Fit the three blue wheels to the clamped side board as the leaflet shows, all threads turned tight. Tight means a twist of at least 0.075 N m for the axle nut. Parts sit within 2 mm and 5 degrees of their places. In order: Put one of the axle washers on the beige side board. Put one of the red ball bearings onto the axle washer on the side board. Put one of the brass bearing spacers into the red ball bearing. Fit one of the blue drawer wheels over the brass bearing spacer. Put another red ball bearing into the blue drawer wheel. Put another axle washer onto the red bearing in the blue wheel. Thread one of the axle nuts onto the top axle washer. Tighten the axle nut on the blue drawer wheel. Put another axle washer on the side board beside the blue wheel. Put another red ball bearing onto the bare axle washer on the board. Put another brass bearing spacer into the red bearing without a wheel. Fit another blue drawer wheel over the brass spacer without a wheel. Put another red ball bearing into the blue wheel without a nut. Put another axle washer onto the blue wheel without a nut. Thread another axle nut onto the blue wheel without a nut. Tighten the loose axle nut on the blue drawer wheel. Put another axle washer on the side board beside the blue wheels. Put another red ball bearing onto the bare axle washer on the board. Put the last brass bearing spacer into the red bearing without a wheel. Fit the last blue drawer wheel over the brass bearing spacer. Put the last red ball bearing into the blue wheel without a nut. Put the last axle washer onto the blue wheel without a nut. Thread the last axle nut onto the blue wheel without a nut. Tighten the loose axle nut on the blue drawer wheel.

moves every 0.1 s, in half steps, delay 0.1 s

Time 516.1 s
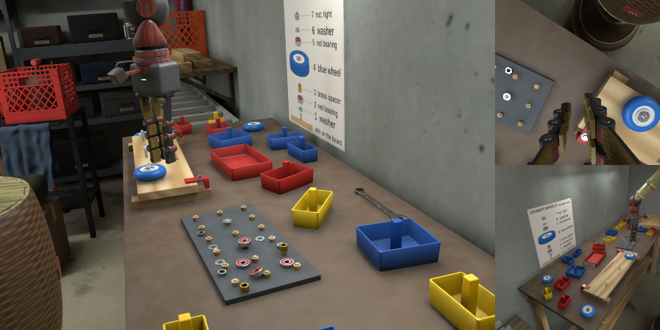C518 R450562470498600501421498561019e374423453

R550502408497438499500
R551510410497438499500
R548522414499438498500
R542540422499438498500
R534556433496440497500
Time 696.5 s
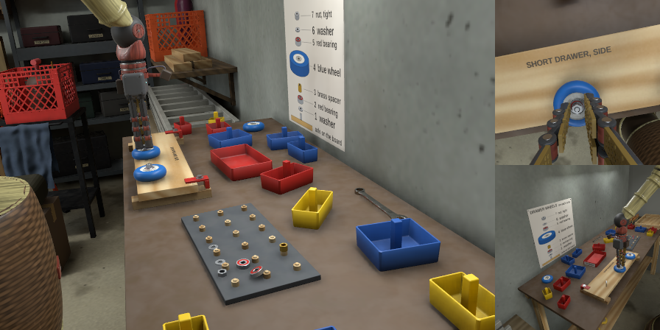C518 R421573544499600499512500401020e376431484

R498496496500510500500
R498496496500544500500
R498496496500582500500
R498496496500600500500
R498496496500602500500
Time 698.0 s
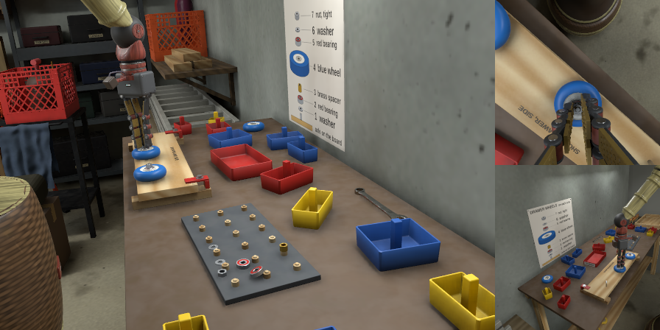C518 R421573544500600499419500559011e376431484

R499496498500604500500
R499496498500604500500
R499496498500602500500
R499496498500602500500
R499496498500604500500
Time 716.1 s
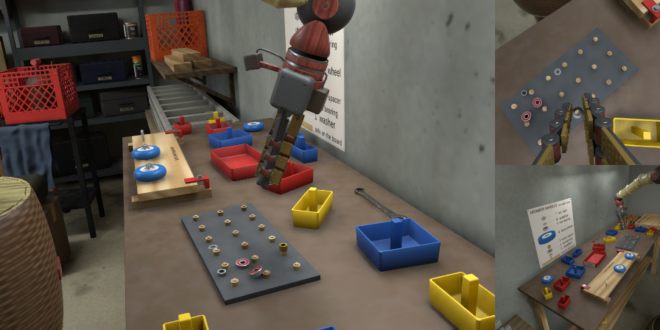C518 R498562432465593511532500595015e428453437

R447496595503496501500
R447496595500496500500
R447496595500496500500
R447496595
R446496593503498501500
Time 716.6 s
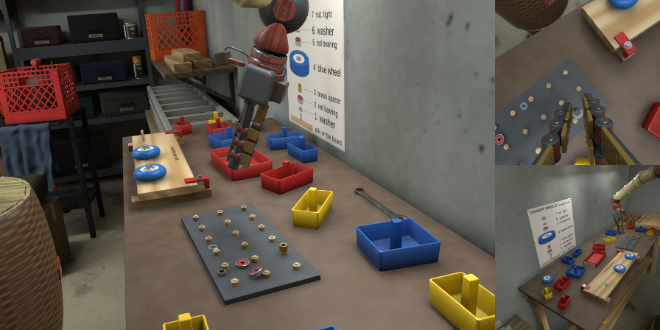C518 R485562458464593510528501596015e418445449

R448496592503496501500
R448496592501496502500
R447498595500496500500
R447496595502496499500
R448496592
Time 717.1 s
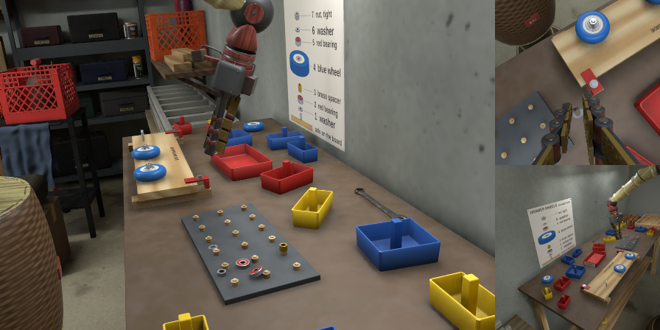C518 R472562483464593508525501597015e410440460

R450496592503498501500
R448498592501496502500
R451496593501496502500
R451496593503496501500
R448496592
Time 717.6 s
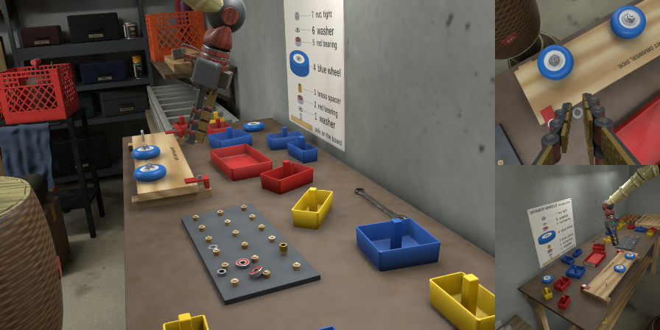C518 R459562509463593507521501598015e404438470

R447496591502498499500
R449496590502496499500
R450496592503496501500
R450498592503496501500
R450496592
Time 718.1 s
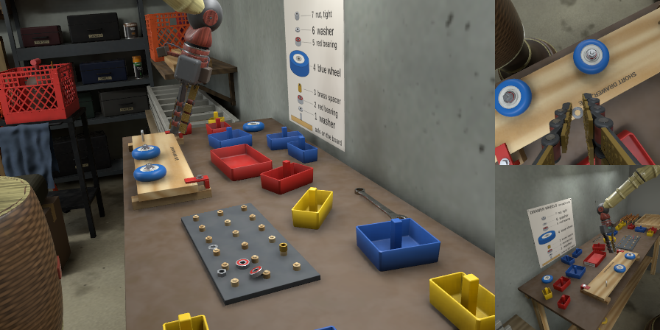C518 R445562534463593506518501598015e398438481

R450496592501498502500
R450496592501496502500
R450496592503496501500
R450496592503496501500
R450496592
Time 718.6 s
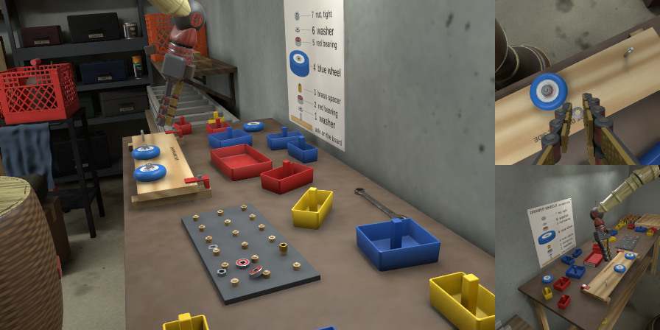C518 R432562560463593504514502599015e395441494

R452500591503498501500
R452504588503496501500
R457508579
R465512565502498499500
R478516539
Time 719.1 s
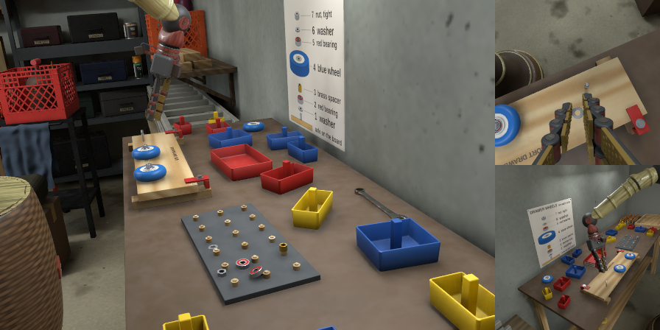C518 R420564584463593503511501599015e392447507

R488520516
R496512502503500501500
hold
hold
hold
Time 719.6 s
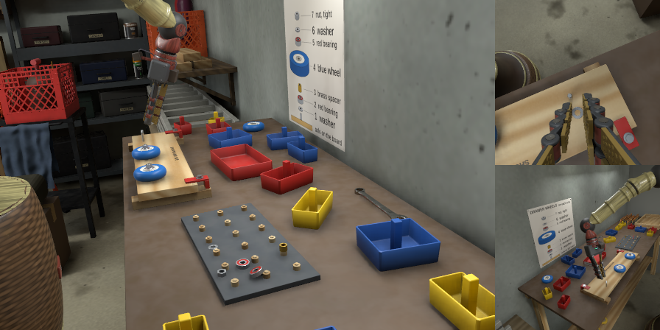C518 R417568590463593503510500599015e391451511

hold
hold
R500496496
R501496493
hold
hold
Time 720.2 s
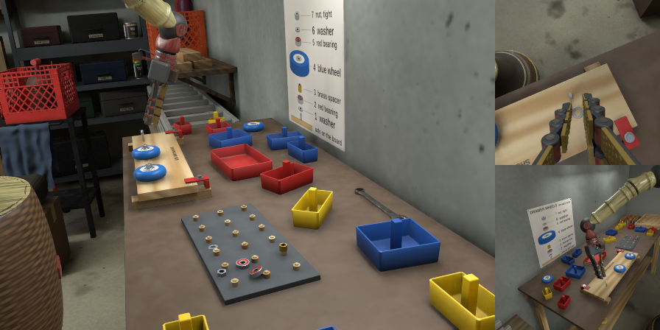C518 R417568589463593503510501599015e391451511

hold
R491498496
R482498492
R474500489
R471500489
R473504492
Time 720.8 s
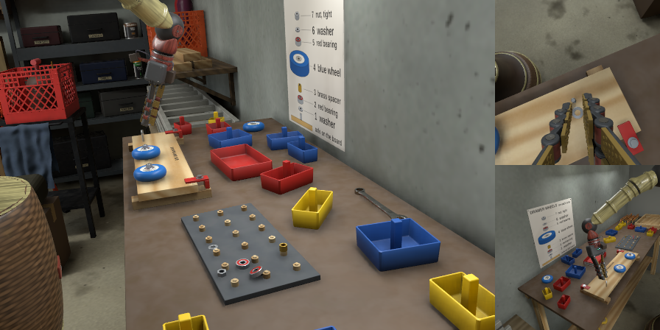C518 R414568589463593503510501599015e390449510

R478508494
R488510495
R498506496
R501502497
R499500498
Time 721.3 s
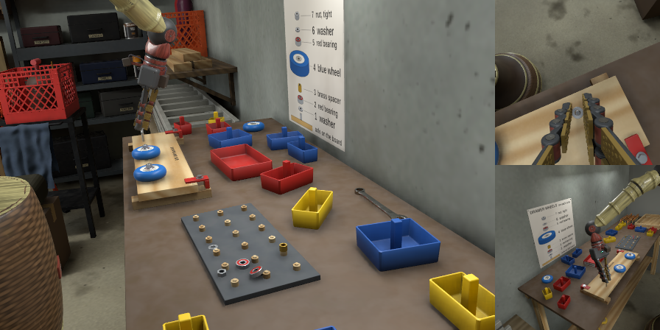C518 R410571588463593503510501599015e388449510

R498502496
R498502496
hold
R499498498
hold
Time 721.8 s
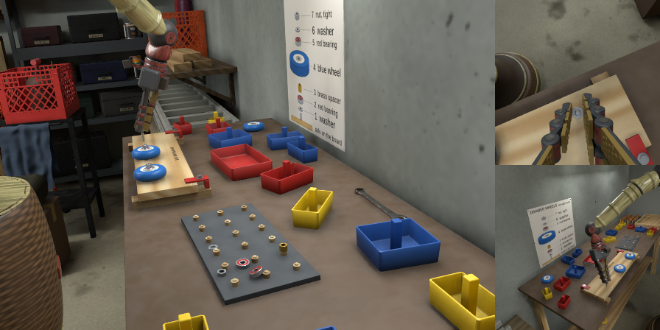C518 R410572588463593503510501599015e388449511

hold
R498504496
R498512496
R498516496
R500516496
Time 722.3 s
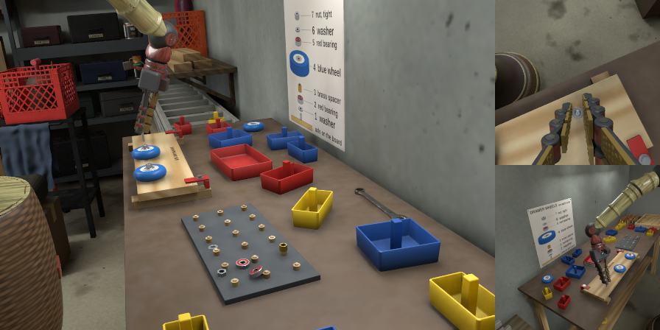C518 R410574588463593503510501599015e389450511

R501516497
R499514498
R498506496
Re501518506
hold
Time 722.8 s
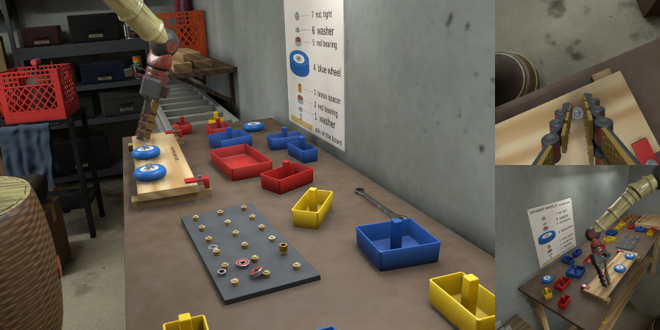C518 R410579588463593503510501599015e389452513

hold
R499498498500500500510
R499498498500500500506
hold
hold
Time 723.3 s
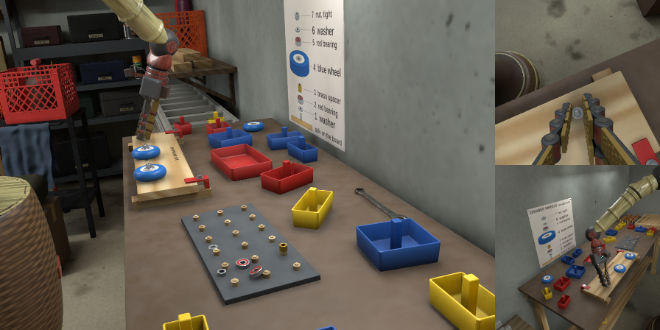C518 R410579588463593503510501599015e389453512

hold
hold
hold
hold
R498474496
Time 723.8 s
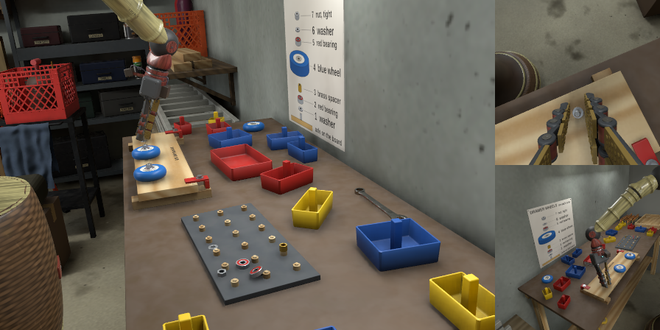C518 R410579588463593503510501599021e389453512

R499448494500502500504
R507428480496510497500
R516428459492522498500
R529444432489530497500
R539468410486532496500
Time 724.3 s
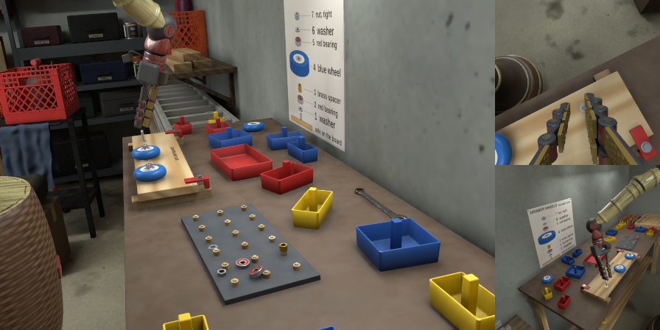C518 R411566584464593504518503598021e387445506

R544484398486534496500
R544492398486534496500
R543496396486534496500
R544498398485534494500
R543498396485536494500
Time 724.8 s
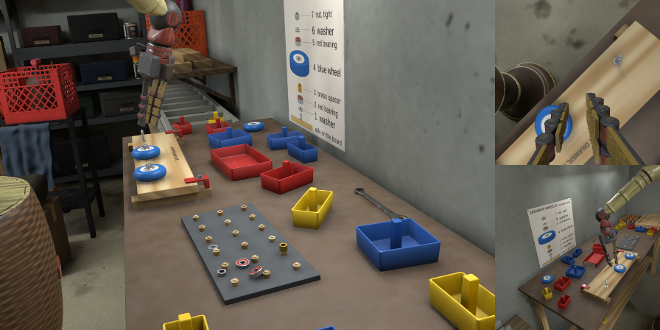C518 R422562558468595504548512587025e386437490

R543498396486536496500
R545498395488534495500
R546496397488534495500
R545496395487536493500
R546498397487536493500
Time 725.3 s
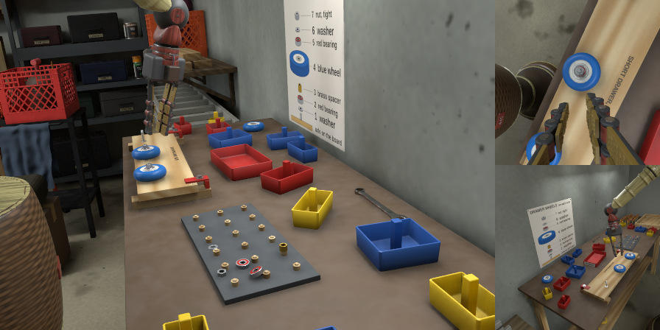C518 R434562531473596503574519565025e386432477

R546498397490534494500
R543500396490534494500
R545498395490536494500
R545498395490536494500
R546498397490536494500
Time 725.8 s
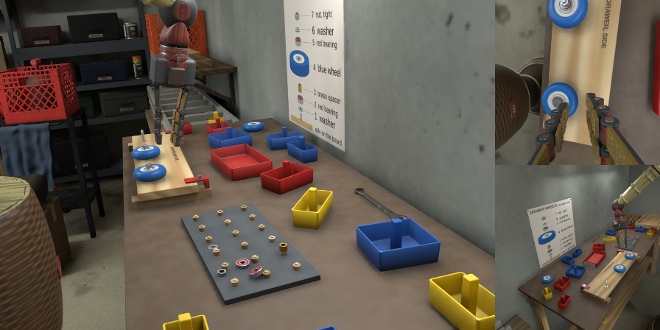C518 R446562504478598503592519535025e386429466

R546498397490536494500
R545498395492536493500
R545498395492536493500
R545498395493536495500
R546498397493536495500
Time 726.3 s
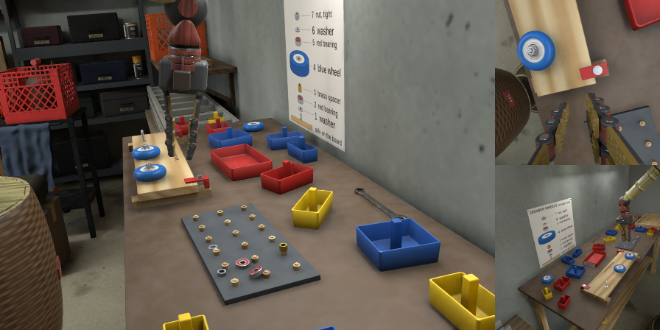C518 R457562477484599503599516501025e388428456

R546500397492536493500
R546498397492536493500
R544498398494536494500
R544498398494536494500
R547498399493536492500
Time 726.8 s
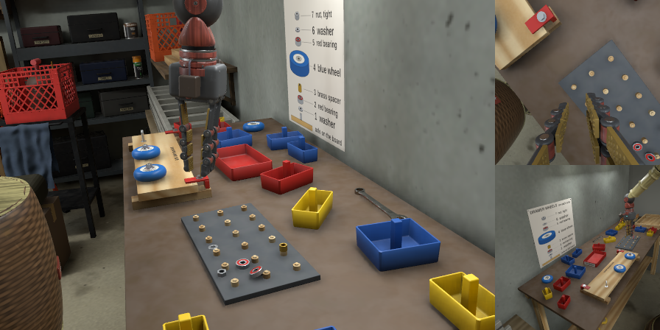C518 R469562450489599502594511468025e393430447

R547500399494536494500
R547504399494536494500
R545514400496538493500
R542532406496538493500
R536550416496536493500
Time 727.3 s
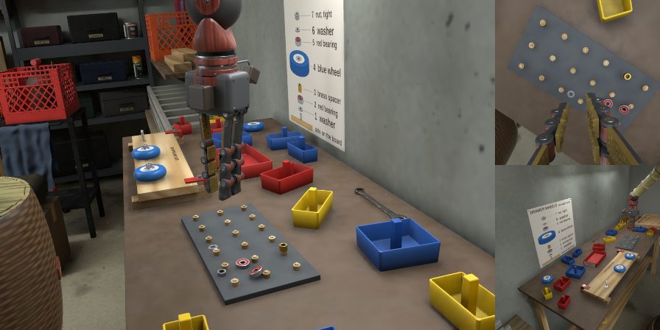C518 R481564423494600502578506438025e401434437

R525564443496532493500
R513568470496528493500
R503556489497518495500
R499540498498508496500
R498520501499504498500
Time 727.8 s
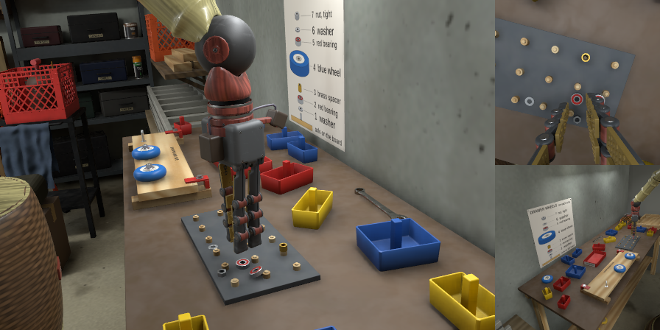C518 R487579409498600501559502419025e410442430

hold
hold
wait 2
R499496503
R498496505
hold
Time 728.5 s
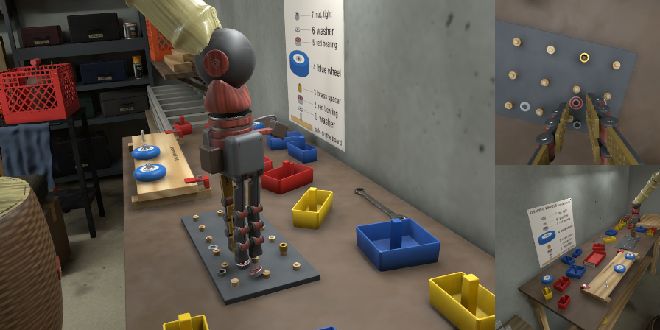C518 R487582409499600501557501418025e411444429

hold
hold
R496504502
R495512503
R495518503
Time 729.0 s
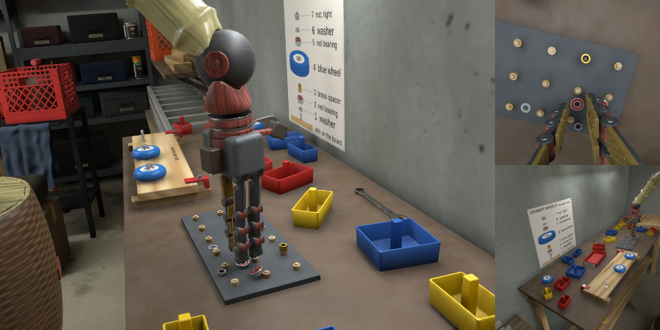C518 R487583410499600501557501418025e411444430

R496516502
R498512501
R498508501
hold
hold
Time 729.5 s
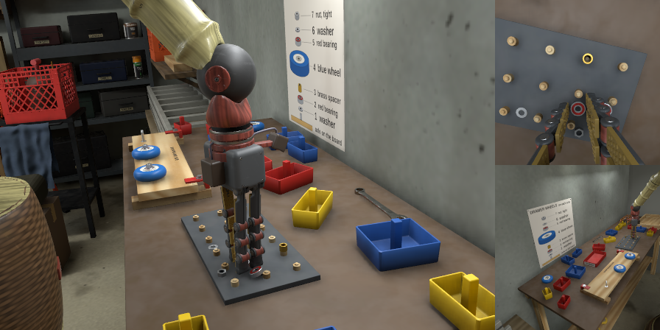C518 R487588410499600501557501418025e413446429

hold
hold
R498496501500500500489
hold
hold
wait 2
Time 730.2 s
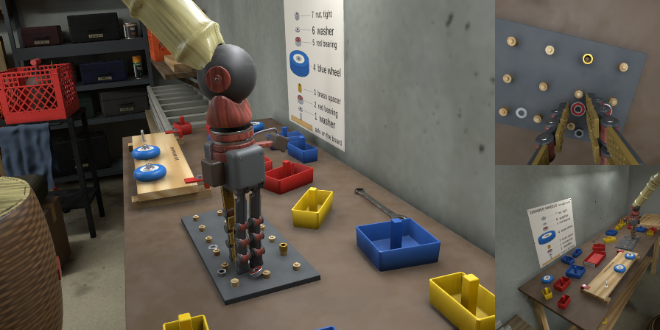C518 R487587410499600501557501418024e413446429

hold
hold
R498496501500500500494
hold
hold
R496474502
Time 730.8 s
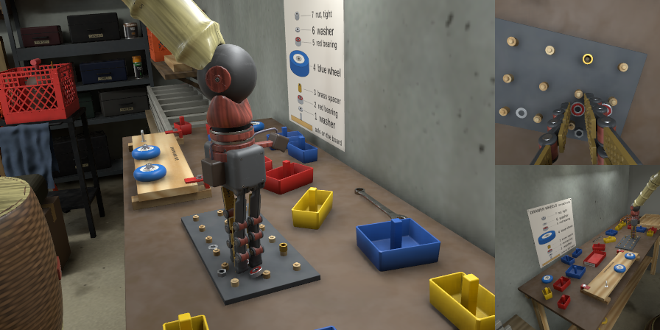C518 R487587410499600501557501418020e414446429

R496448502499496498500
R494422506499486498500
R490410515500474500500
R483406535501466502500
R474416556501464502500
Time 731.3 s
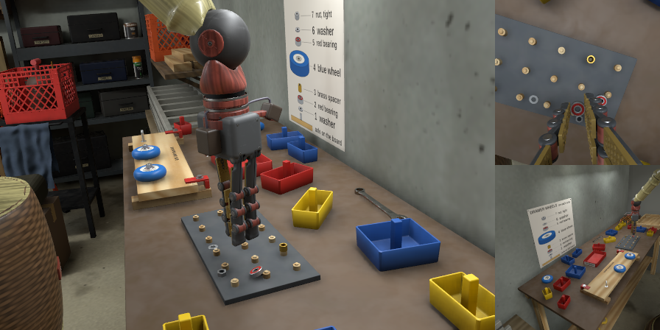C518 R486574411500600500565500424020e406439432

R465436577500464500500
R459456591500464500500
R454476599501464502500
R455488600501464502500
R455494600501464502500
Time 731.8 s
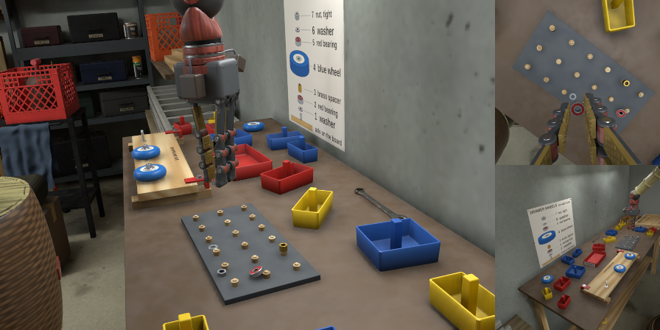C518 R477559432500600499587500450020e392429442

R452498599501464502500
R452498599503462501500
R453498601503462501500
R453498601503464501500e477500529
R453500601501464502500
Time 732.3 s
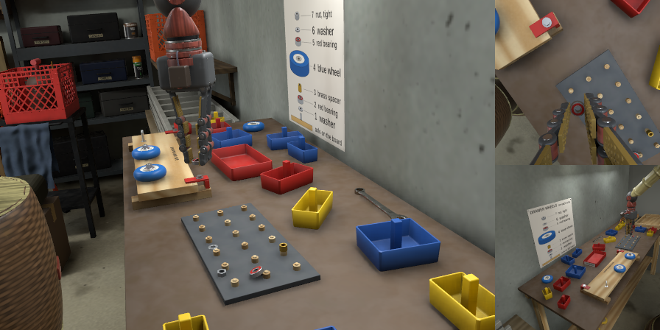C518 R466558458500600499598500482020e383426450

R454498599501464502500
R455496600503464501500
R455498600503464501500
R454500599503464501500
R454500599503462501500
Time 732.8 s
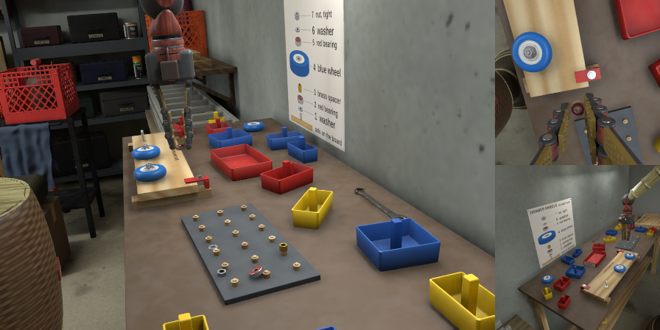C518 R454558485500600498599500515020e376425457

R454498599503462501500
R455498600503464501500
R455498600502464504500
R456498598502464504500
R457498599503464501500
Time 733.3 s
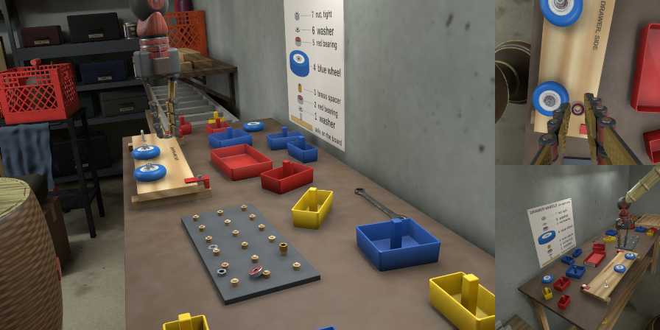C518 R443558512500600498588501547020e374426465

R454498599503464501500
R454498599503464501500
R456498598503462501500
R457498599503462501500
R457498599503464501500
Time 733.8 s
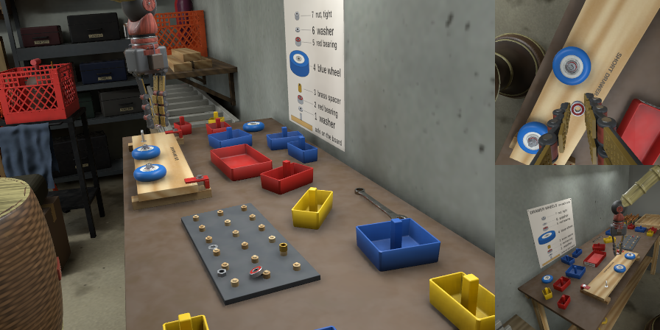C518 R431558539500600498567501574020e374428476

R455498600501464502500
R454498599501464502500
R454500599503464501500
R456500598503464501500
R457500597503464501500
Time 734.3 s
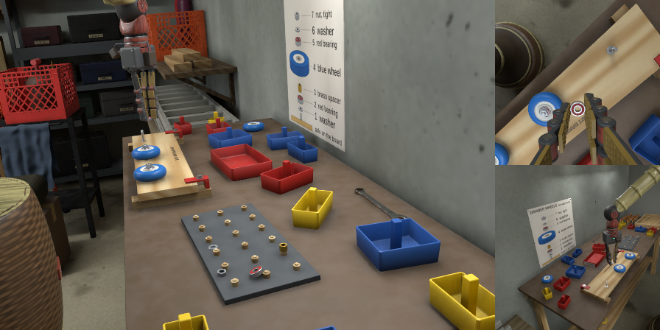C518 R420559566500600498539502592020e374432491

R461504587503468501500
R466508571503472501500
R478512547503480501500
R487516523503488501500
R497512506
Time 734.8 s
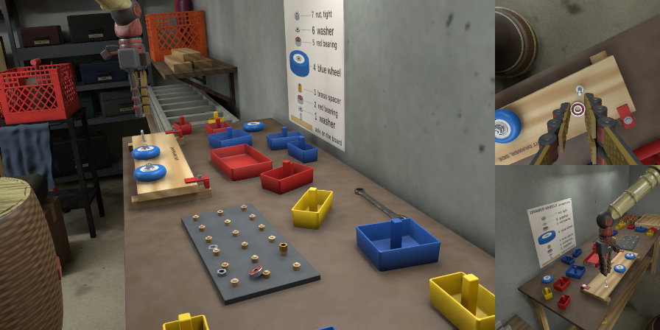C518 R411561587500600498513502599020e373439504

hold
R499496498500500500500
hold
R496498497
R495504496
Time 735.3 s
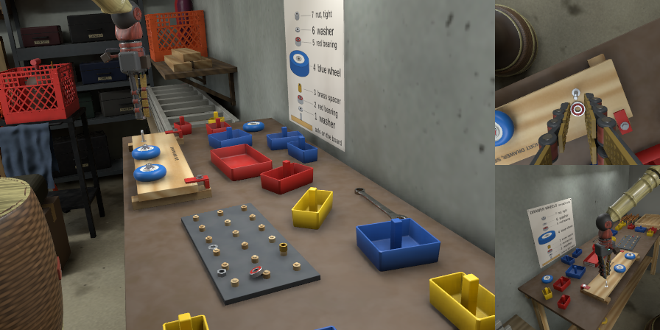C518 R411563588499600499510501599020e374440505

R494510494
R494516494
R495520496
R496520497
R498518496
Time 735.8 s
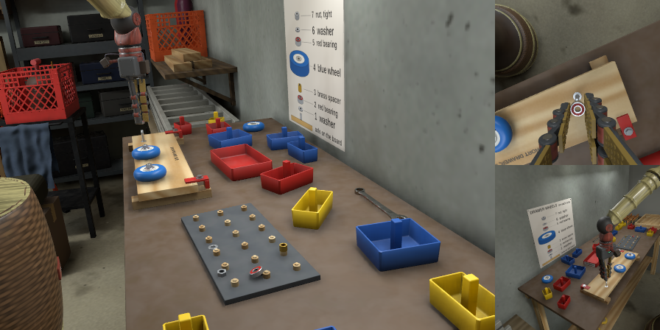C518 R410567588499600499510501599020e374441506

R498512496
R498508496
R498502496
R498502496
R498502496
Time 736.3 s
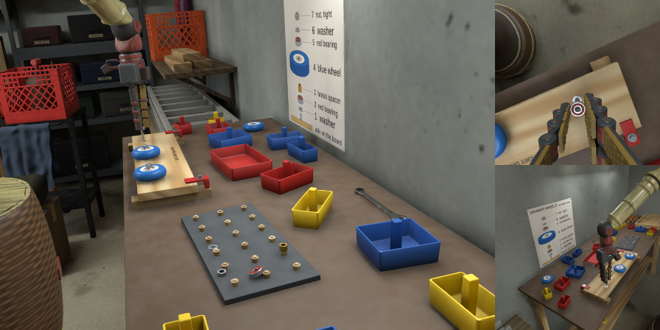C518 R409571588499600499510501599020e374443508

R498504496
hold
R500506496
hold
hold
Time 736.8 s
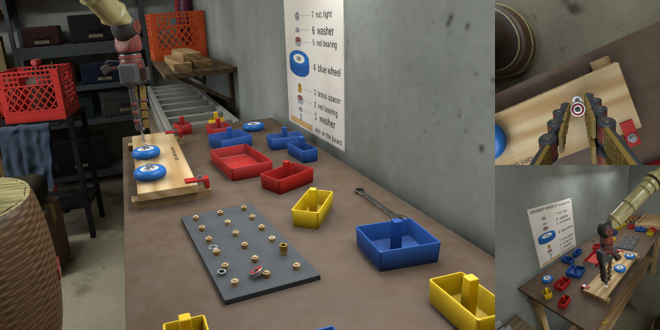C518 R409571588500600499510501599020e374443508

R502502495
R502500492
hold
hold
R499498494
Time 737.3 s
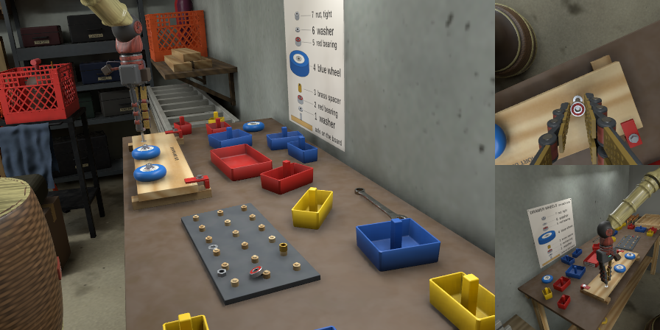C518 R410572587499600499510501599020e375443508

R498500496
hold
hold
R499496498
hold
hold
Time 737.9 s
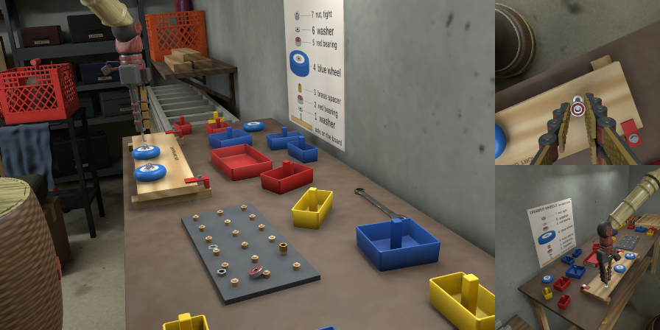C518 R410572588499600499510501599020e375443508

hold
R498496496502500499510
R498496496502500499507
hold
hold
hold
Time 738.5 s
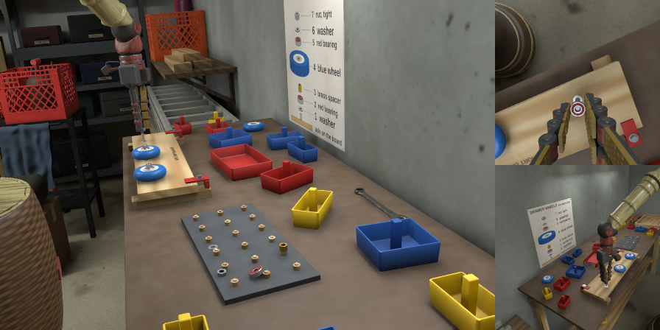C518 R410572587500600499510501599021e375443508

hold
R501494497
R501486497
R498482496
R496486500
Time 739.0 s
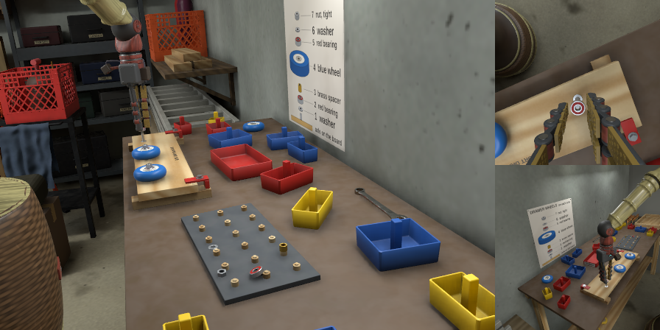C518 R410570588500600500510500599027e374442507

hold
R498498501
hold
R499496498500500500486
hold
